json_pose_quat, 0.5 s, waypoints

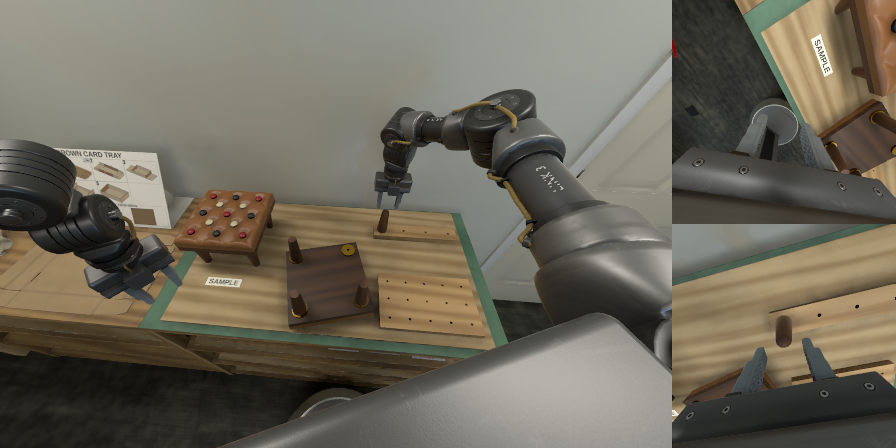R 644 -357 176, 0 0 -100, -36 -93 0, 50. L 439 269 284, 0 0 -100, 48 -88 0, 47. Base. Head -16 49. Camera 126 -22 743, 63 -18 -75, -27 -96 0
{"right": {"position": [0.644, -0.357, 0.176], "rotation": [0.001, -0.984, 0.181, 0.001], "gripper": 0.050}, "left": {"position": [0.439, 0.269, 0.284], "rotation": [0.001, 0.969, 0.247, -0.001], "gripper": 0.047}, "base": [0.000, 0.000, 0.000], "head": [-0.277, 0.850]}

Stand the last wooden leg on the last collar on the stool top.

{"right": {"position": [0.644, -0.357, 0.110], "rotation": [0.000, -0.984, 0.181, -0.002]}, "left": {"position": [0.439, 0.270, 0.284]}}
